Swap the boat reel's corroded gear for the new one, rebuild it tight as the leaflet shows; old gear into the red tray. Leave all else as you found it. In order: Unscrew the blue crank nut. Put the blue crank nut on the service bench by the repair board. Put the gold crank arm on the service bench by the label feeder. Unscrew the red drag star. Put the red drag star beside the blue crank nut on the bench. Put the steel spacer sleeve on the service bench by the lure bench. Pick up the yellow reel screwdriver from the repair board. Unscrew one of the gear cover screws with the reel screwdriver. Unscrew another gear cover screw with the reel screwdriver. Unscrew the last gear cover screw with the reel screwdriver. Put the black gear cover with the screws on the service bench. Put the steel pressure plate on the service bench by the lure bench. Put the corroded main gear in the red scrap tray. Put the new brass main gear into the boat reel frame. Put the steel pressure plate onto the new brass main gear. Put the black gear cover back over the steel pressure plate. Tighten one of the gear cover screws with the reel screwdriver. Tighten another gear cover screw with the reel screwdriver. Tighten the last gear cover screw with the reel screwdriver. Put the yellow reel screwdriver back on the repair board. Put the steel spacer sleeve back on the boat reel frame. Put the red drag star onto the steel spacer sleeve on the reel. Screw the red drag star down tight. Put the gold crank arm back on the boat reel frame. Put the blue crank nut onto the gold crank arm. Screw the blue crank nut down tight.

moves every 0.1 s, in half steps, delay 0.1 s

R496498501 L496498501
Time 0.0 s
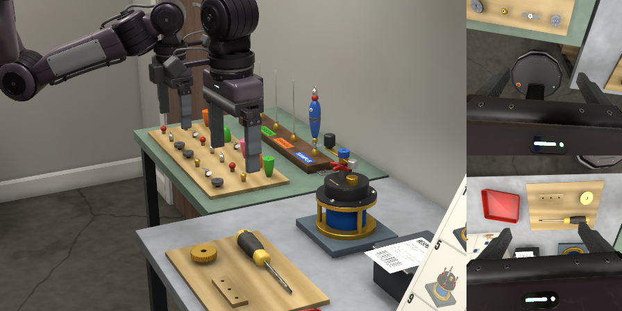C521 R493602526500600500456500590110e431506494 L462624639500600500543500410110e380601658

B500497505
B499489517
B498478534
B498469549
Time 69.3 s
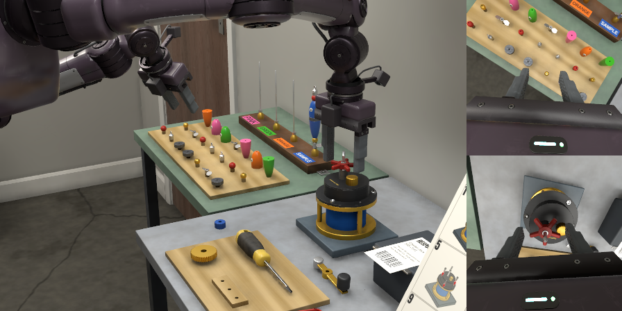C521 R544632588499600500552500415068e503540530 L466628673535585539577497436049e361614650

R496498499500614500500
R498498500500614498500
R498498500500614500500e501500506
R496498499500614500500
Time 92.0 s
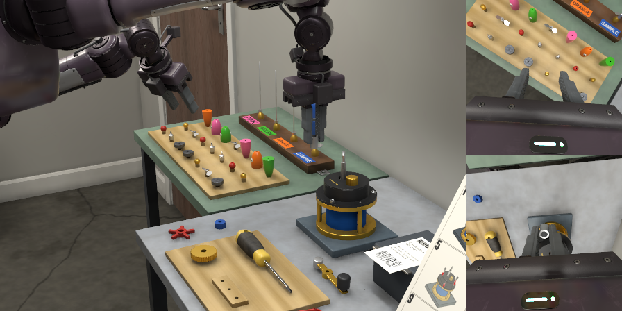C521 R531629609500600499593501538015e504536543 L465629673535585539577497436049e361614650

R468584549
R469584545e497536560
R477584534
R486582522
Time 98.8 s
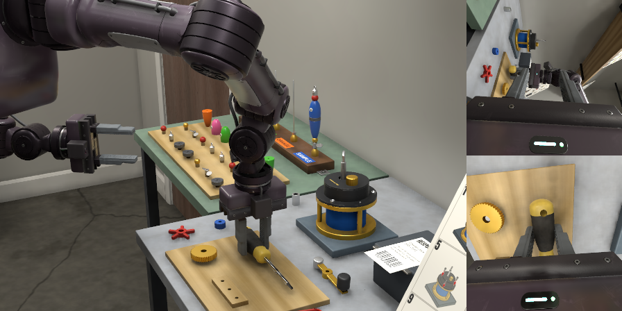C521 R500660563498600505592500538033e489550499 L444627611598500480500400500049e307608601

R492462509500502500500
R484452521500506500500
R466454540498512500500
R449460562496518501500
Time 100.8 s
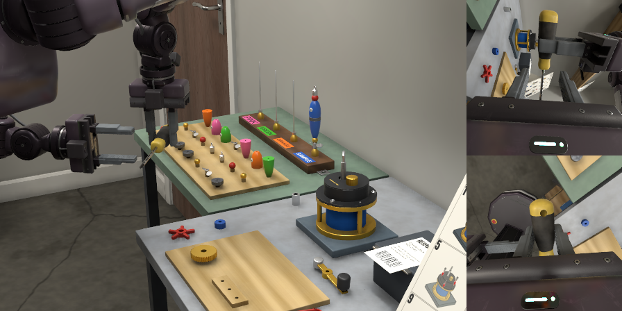C521 R457630619500600500598500479033e500533567 L444627611598500480500400500049e307607600

hold
hold
L509498496
L522498492
L541500490
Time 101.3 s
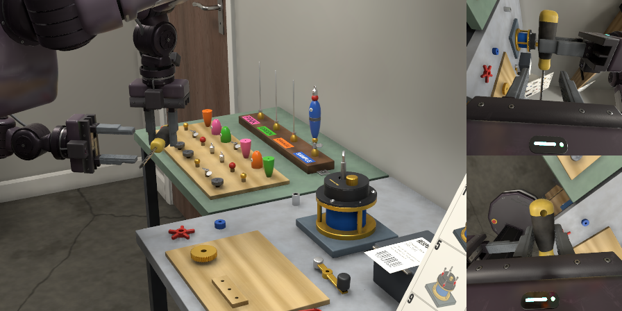C521 R457630619500600500598500479033e500533567 L445627611598500480500400500049e309609600

L555500488
L558498487
L549498487
R498498500 L530498492
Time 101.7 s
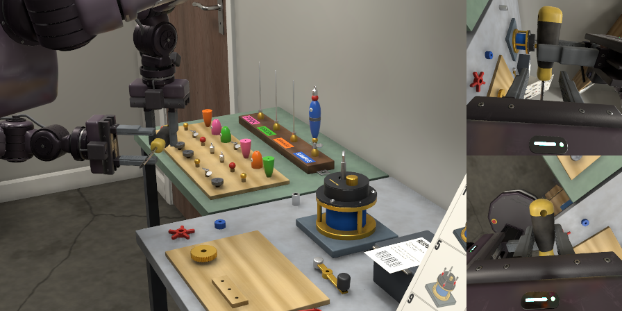C521 R457630619500600500598500479033e500533567 L457627608598500480500400500049e319614600

L515498495
hold
hold
L498498500500500500460
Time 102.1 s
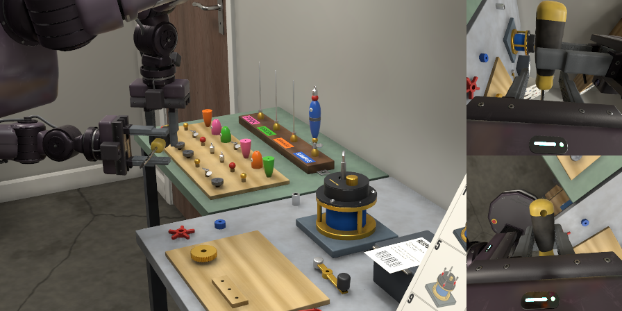C521 R457630619500600500598500479033e500533567 L461627608598500480500400500049e321614599

L498498500500500500460
L498498500500500500460
hold
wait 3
L498500500500500500460
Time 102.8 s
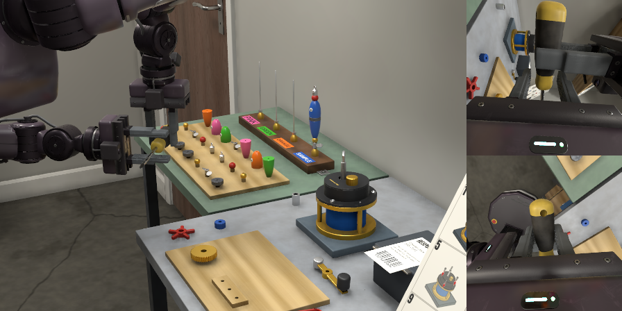C521 R457630619500600500598500479033e500533567 L461627608598500480500400500028e321614599

L498500500500500500472
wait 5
R498500500500500500517
hold
hold
hold
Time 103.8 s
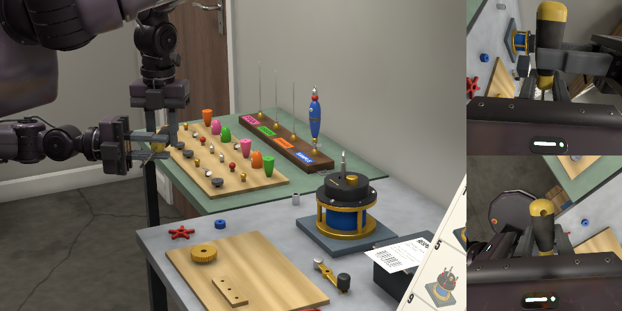C521 R457630619500600500598500479033e500533567 L461627608598501480501400500023e321614600

hold
hold
R498492498
R498480498e496482497
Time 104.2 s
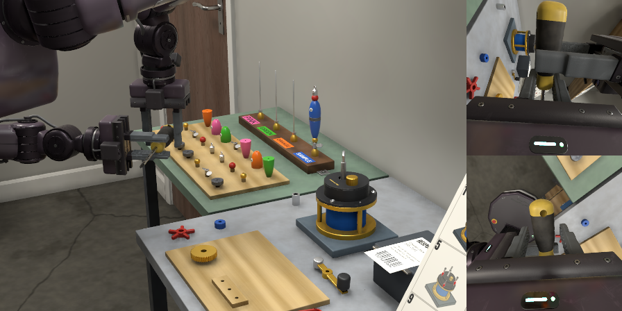C521 R457630619500600500598500479050e500533567 L461627608598501480500400500023e321614599

R497460495e494458491
R496440491e491450482 L496498499
R493426482e490442469 L496498499507500497500
R493420472e488438459 L498498500519500496500
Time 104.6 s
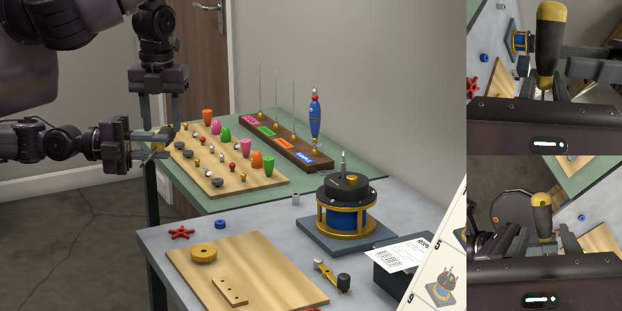C521 R457620618500600500598500479050e499525565 L460627608598500480500400499023e321614599

R492422466e489448453 L498498500540500491500
R492426466e485450450 L498500498563500488500
R493438472e482454456 L498500500579500483500
R494456480e488472469 L498498502585500482500
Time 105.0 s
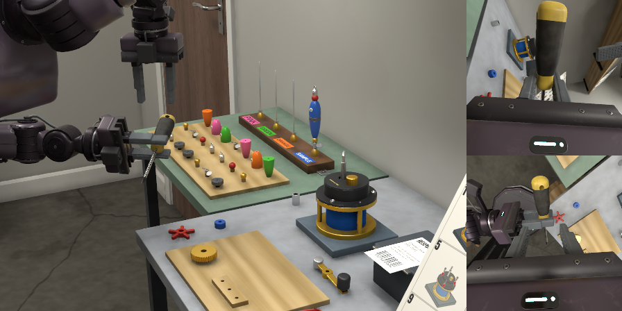C521 R456602610500600501598500479050e495510552 L461627607598500480490411455023e319615606

R496476489e495490485 L498500502587500482500
R497492495 L498498502589500480500
L498500500589500481500
L498500500585500482500
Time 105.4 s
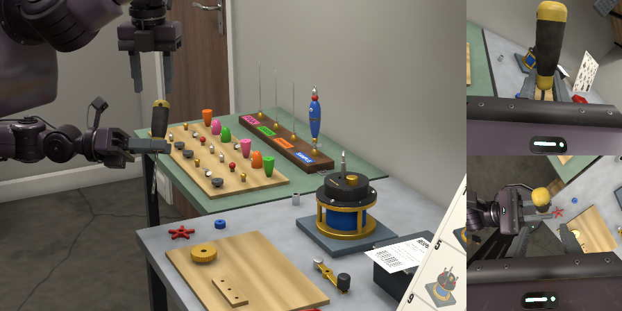C521 R455599609500600500598500479050e495509549 L461627608598499479481460410023e318616615

R498504500 L498500500570500485500
R496516499 L496498497549500489500
R496534499 L498498500527500495500
R498552500 L498498500511500498500
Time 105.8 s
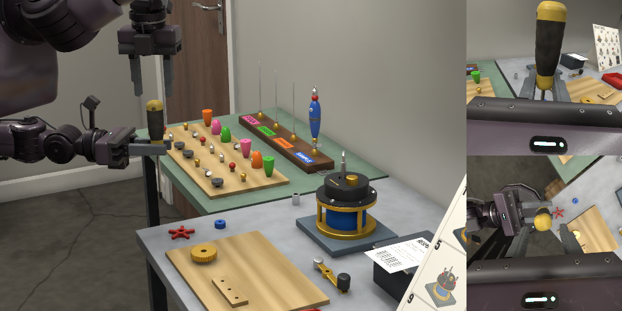C521 R455603609500600500598500479050e496511551 L461627608598499479479499402023e317616620

R500564500
R498566498
R498560498
R496552499
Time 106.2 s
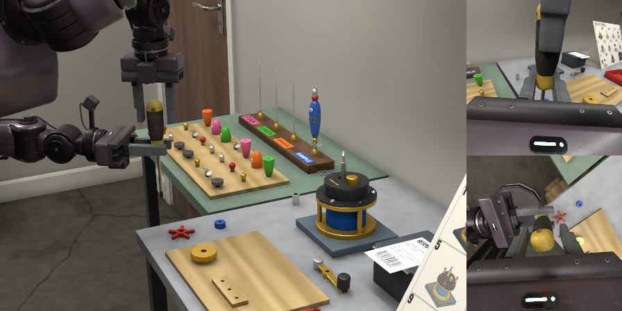C521 R456616609500600500598500479050e498516556 L461627608598499479479500402023e317616620

R496538499
R498520500
R498508500
hold
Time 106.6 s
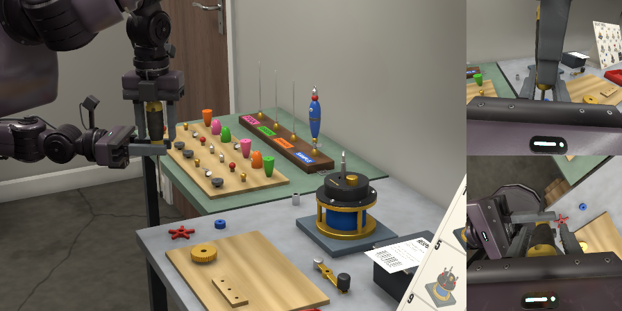C521 R455623609500600500598500479050e499521560 L461627608598499479479500402023e317616620

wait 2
R498498498
R498498498500500500460
R498498498500500500460
R498498500500500500460
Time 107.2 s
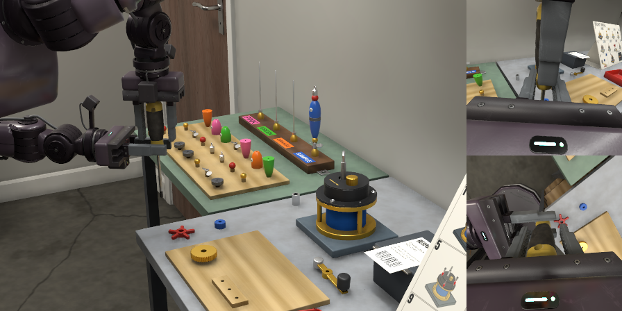C521 R455623609500600500598500479050e499521559 L461627608598499479479500402023e317616620

hold
R498498500500500500460
R500500498500500498466
hold
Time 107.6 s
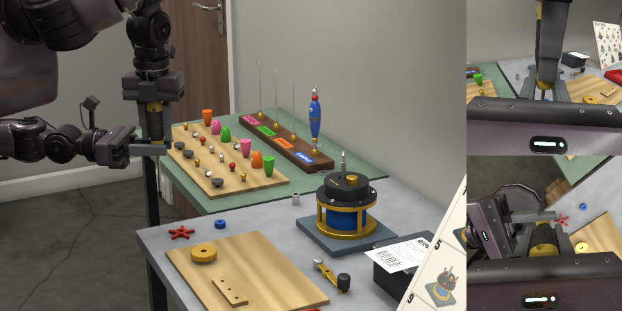C521 R455623609500600500598500479033e499521559 L461627608598499479479500402023e317616620

hold
hold
hold
L496498499500500500526
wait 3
R498498500
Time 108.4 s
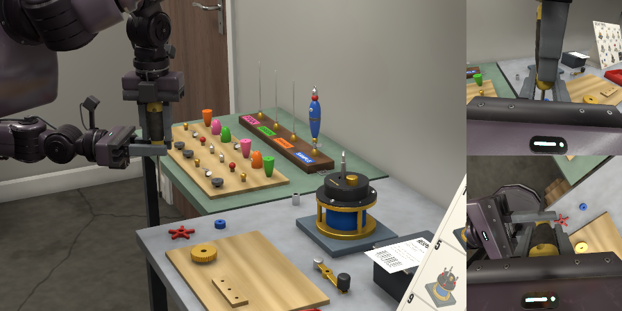C521 R456623609500600500598500479033e499521559 L461627608598499479479500402033e317616620

R496498499500500500500
hold
hold
L490500500
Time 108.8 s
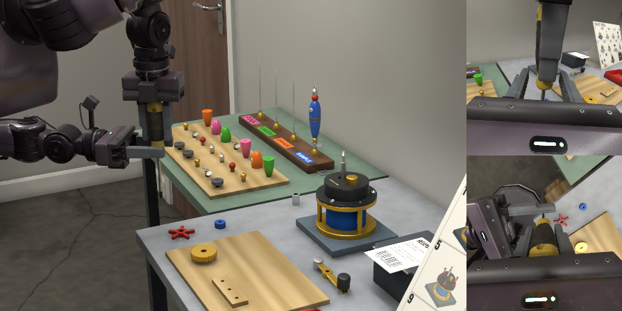C521 R455623609500600500598500479033e499521559 L461627608598499479479500402049e317616620

L477500504
L453498509
L430498513
R500496498500508500500 L426498512
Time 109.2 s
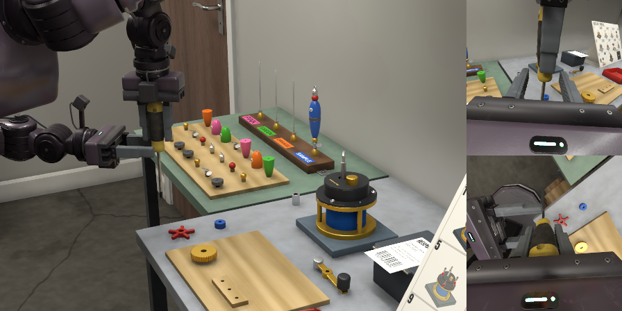C521 R456623609500600500598500479033e499521559 L451627610598500479479500402049e309612622

R509496498500522500500 L443498511
R523494494500544500500 L468498506
R539490489500572500500 L490500500
R548488485500592500500
